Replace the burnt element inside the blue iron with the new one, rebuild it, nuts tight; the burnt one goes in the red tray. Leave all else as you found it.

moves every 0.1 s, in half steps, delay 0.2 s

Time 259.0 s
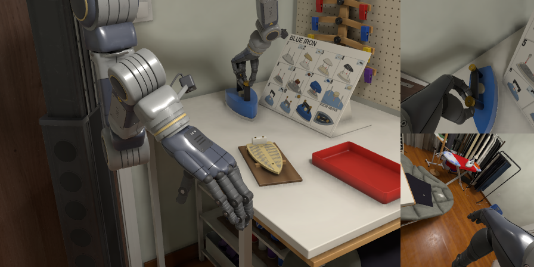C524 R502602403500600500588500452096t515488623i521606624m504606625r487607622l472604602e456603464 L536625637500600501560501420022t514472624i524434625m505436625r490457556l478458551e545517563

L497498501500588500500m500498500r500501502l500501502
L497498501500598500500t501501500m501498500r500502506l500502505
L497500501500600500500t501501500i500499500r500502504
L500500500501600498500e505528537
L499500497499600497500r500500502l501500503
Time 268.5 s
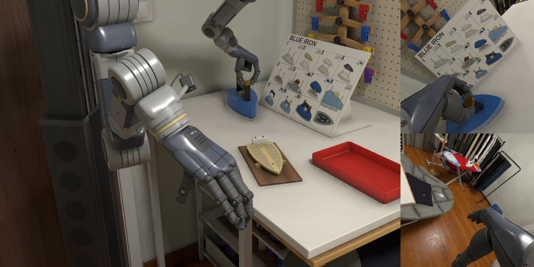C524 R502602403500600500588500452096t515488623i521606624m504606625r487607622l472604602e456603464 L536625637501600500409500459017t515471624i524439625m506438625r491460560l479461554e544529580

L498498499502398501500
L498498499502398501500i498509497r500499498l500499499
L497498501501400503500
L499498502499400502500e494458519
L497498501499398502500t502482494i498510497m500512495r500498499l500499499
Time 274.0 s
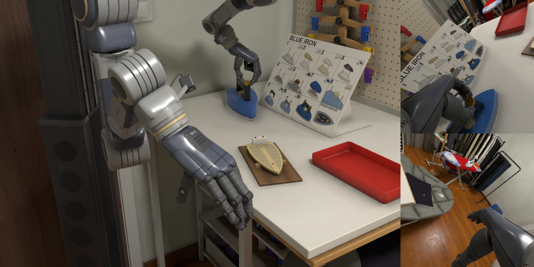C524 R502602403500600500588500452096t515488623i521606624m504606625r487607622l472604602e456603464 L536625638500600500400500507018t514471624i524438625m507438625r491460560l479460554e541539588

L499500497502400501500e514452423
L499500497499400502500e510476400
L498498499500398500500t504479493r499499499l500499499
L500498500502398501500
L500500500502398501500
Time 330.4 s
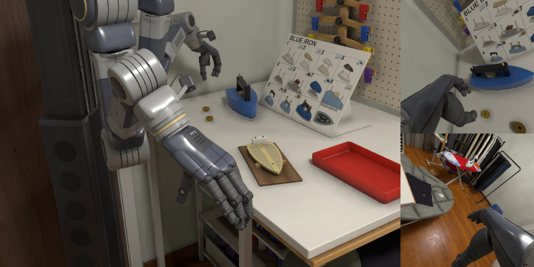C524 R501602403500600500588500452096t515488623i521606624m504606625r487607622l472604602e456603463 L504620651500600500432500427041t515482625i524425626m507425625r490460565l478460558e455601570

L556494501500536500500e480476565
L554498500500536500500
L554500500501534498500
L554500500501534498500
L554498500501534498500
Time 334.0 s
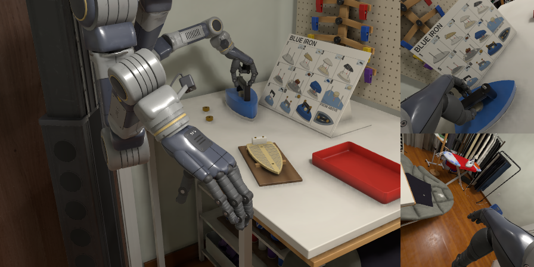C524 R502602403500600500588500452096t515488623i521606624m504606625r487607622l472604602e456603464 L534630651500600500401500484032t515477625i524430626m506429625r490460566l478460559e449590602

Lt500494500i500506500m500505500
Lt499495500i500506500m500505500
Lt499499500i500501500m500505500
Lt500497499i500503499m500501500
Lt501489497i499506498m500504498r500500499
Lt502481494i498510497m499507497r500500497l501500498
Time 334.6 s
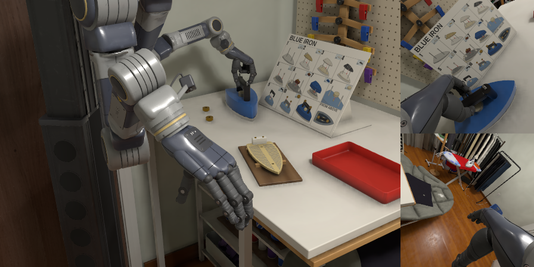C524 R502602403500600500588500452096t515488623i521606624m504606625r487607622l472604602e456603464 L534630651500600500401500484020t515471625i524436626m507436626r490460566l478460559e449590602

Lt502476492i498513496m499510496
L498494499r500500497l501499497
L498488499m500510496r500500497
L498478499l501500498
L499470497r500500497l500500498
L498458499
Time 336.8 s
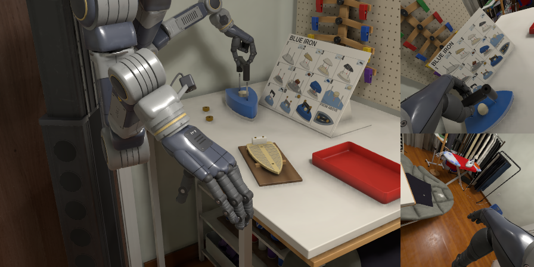C524 R502602403500600500588500452096t515488623i521606624m504606625r487607622l472604602e456603464 L533610646500600500401500484017t515470625i524437626m507437625r490458556l478458551e447586608

L487498400t504477492r499499499e505542418
L485500399
L487504402
L489510415e487510429
L491516428e444482476
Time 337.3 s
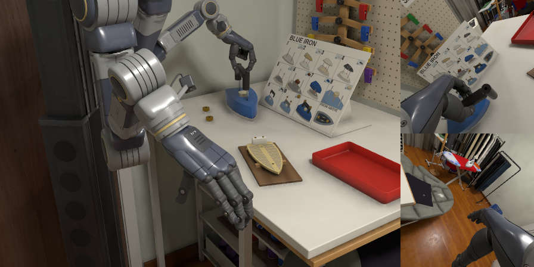C524 R502602403500600500588500452096t515488623i521606624m504606625r487607622l472604602e456603463 L530610620500600500402500483017t516470625i524437626m507437625r490457556l478458550e446596587

L489530434499500502500e424466502
L489552436e424462502
L491572441498500499500
L494588458
L497592476
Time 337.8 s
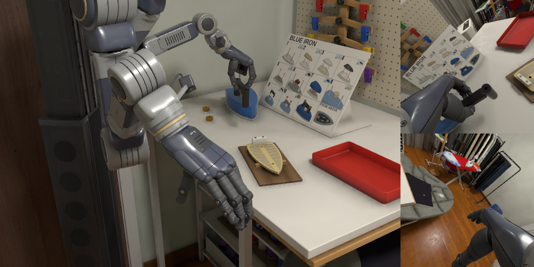C524 R501602403500600500588500452096t515488623i521606624m504606625r487607622l472604602e456603464 L528620600499600501402500482017t516470625i524437626m507437625r490457556l478458550e433592578

L497582491500498500500
L496564499
L498542499
L500524500
L500516500
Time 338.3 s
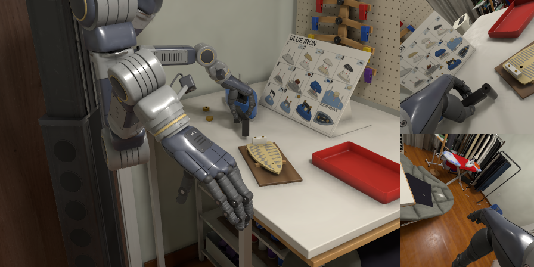C524 R502602403500600500588500452096t515488623i521606624m504606625r487607622l472604602e456603464 L527641596499600500402499481017t516470625i524437626m507437625r490457556l478458550e426587577

L497512501
L497506501
hold
hold
Lt502485495i498508497m499506497
Lt500496499i500502499m500502499
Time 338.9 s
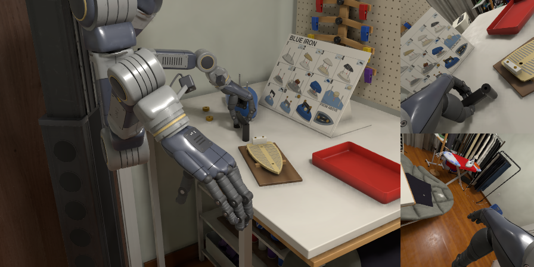C524 R501602402500600500588500452096t515488623i521606624m504606625r487607622l472604602e456603464 L527645596500600500402500481017t516470625i524437626m507437625r490457556l478458550e426587577

Lt500501500i500499500m500499500
Lt500502500i500498500m500497500
Lt500503500i500496500m500496500
L500496500t500505500i500494500m500495500r500500501l500500501
L500480500t500512500i500487500m500488500r500502504l500502504
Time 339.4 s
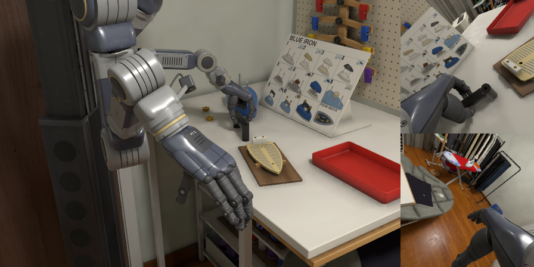C524 R501602402500600500588500452096t515488623i521606624m504606625r487607622l472604602e456603464 L527645596500600500402500481022t516472625i524435626m507435625r490457556l478458550e426587577

L500460500t500514500i500485500m500486500r501503505l501502506
L497434501i499489500r500502506l501501503
L498412506l501502503
L502402521l501502503e523514507
L504406541r500500502e544528507
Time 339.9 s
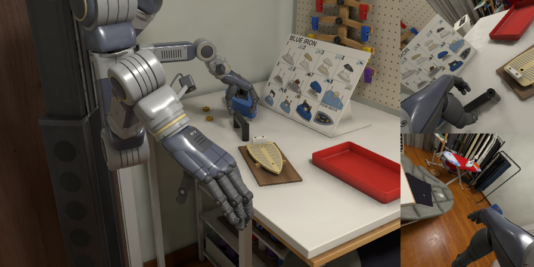C524 R501602403500600500588500452096t515488623i521606624m504606625r487607622l472604602e456603464 L527634596500600500402500481052t515486625i524419626m507419625r490460561l478460555e426587577

L507434565r500500502l500500502e564538503
L511462587r500500502e588548492
L509484593r500500502l500499501e588540500
L504498587500502500500e541510542
L505500592e499480585
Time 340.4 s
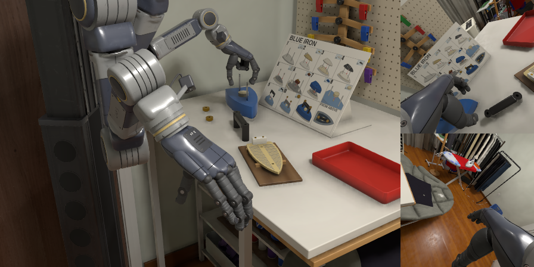C524 R501602403500600500588500452096t515488623i521606624m504606625r487607622l472604602e456603464 L530615613500600500402500482054t515488625i523419626m507419625r490460565l478461559e440596577

L507496605e491464602
L508496609e500462594
L510498604501500498500e507462580
L509498586e508466563
L506498561e508476542
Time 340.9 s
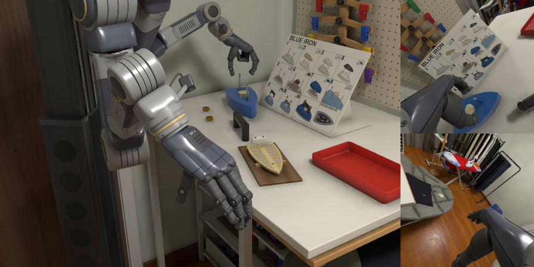C524 R501602403500600500588500452096t515488623i521606624m504606625r487607622l472604602e456603463 L532615640499600499401499483054t515488625i523419626m507419625r490460566l478461559e445591598

L502498534e506488521
L498498514
L497498501
hold
hold
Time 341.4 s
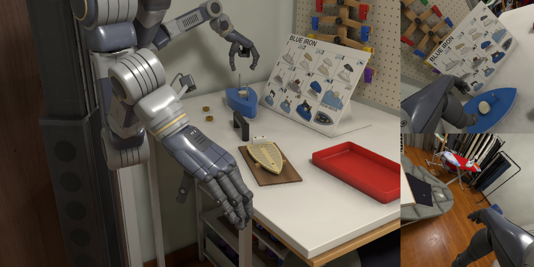C524 R502602403500600500588500452096t515488623i521606624m504606625r487607622l472604602e456603464 L534615651500600500401500483054t515488625i523419626m507419625r490460566l478461559e447585608

hold
hold
L497500497
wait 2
L498500499
hold
L498500499
L498514499
L498534499
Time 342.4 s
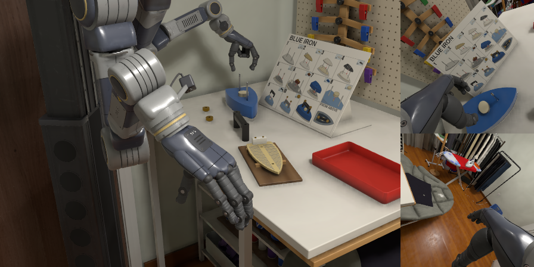C524 R502602403500600500588500452096t515488623i521606624m504606625r487607622l472604602e456603464 L533615651500600500401500483054t515488625i523419626m507419625r490460566l478461559e446586608

L500560500
L500578500500502500500
L498578499
L498564499
L498544499e510514482
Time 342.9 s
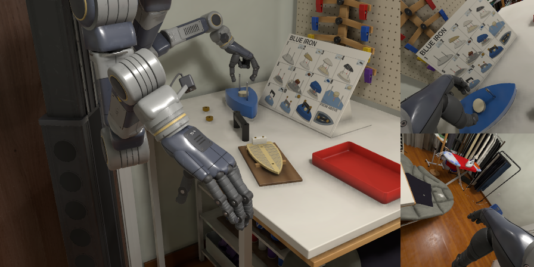C524 R501602403500600500588500452096t515488623i521606624m504606625r487607622l472604602e456603464 L534628651500600499401499484054t515488625i523419626m507419625r490460566l478461559e447589604

L498526499
L498510499
hold
hold
hold
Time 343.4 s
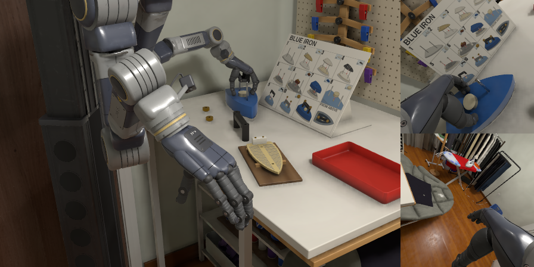C524 R502602403500600500588500452096t515488623i521606624m504606625r487607622l472604602e456603464 L534639651500600500401500484054t515488625i523419626m507419625r490460566l478461559e449591601

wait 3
Lt500495500i500505500m500505500
hold
Lm500505500
Lt500496500i500506500m500505500
Lt499496500i500506500m500505500
Lt499496500i500506500m500505500
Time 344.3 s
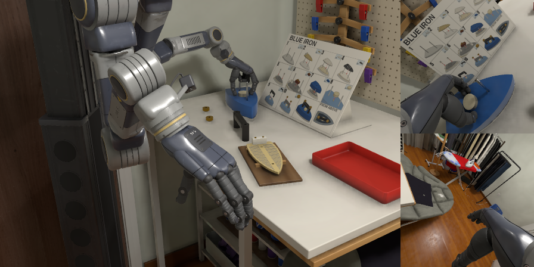C524 R502602403500600500588500452096t515488623i521606624m504606625r487607622l472604602e456603464 L534639651500600500401500484045t516483625i523423626m507424625r490460566l478461559e449591600

Lt500495500i500506500m500505500
Lt500495500i500506500m500505500
Lt500495499i500507499m500505500
L498498499t500498499i500503499m500501500
Lt501488497i499506498m499504498r500500499
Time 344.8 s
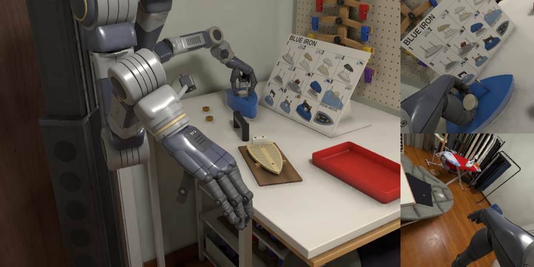C524 R502602403500600500588500452096t515488623i521606624m504606625r487607622l472604602e456603464 L534639651500600500401500484033t515479625i524431626m507431625r490460566l478461559e449591600

Lt502476494i499510497m499508497r500500497l501500497
Lt503469491i498515496m499512495
Lr500500497
L498494499i498516495m500512495r500500497l501499498
L498488499t502479494i498514496m500509497l501499498
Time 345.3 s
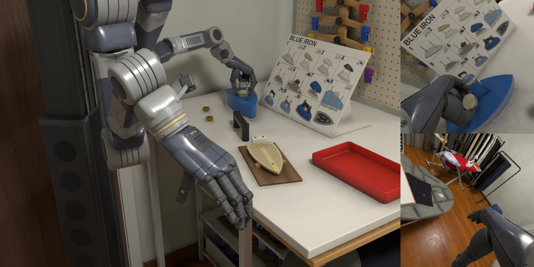C524 R502602403500600500588500452096t515488623i521606624m504606625r487607622l472604602e456603464 L534639651500600500401500484029t515476624i524432626m506432625r490460563l479461557e449591601

L498476499t502480495i498513497r500500497l500500498
L498464499i498512497m500508498r500500497l500500498
L498452499l500500498
L498440499
L498432499r500499498l500499498
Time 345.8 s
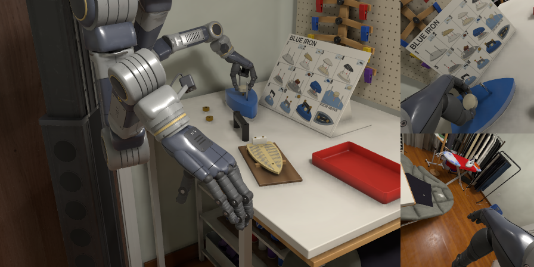C524 R502602403500600500588500452096t515488623i521606624m504606625r487607622l472604602e456603464 L534633651500600500401500484029t515476624i524432626m506432625r490460559l479460554e448590602

L498432499
L498440499
L500456500e502492513
L501474498r500498499l500499499e504498508
L499490497
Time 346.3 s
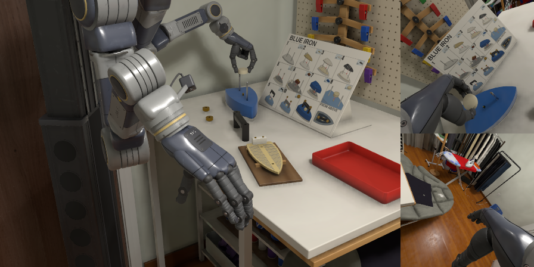C524 R501602403500600500588500452096t515488623i521606624m504606625r487607622l472604602e456603464 L533616652500600500401500484029t515476624i524432626m506432625r490459557l478459551e446585608

hold
hold
hold
Le486486510
Le478474518
L495498496e479476514
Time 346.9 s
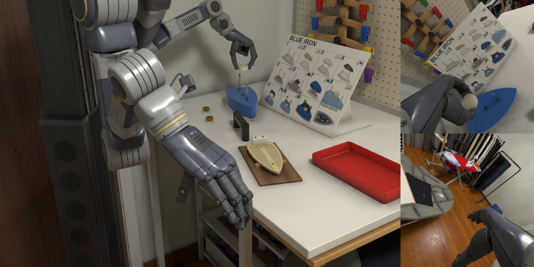C524 R502602403500600500588500452096t515488623i521606624m504606625r487607622l472604602e456603463 L534614651500600500401500484029t515476624i524432626m506432625r490458556l478458551e447585609

L486498483e478494495
L475498467
L456498445
L441498427
L436498417t503478494i498513496m500509496r499499500
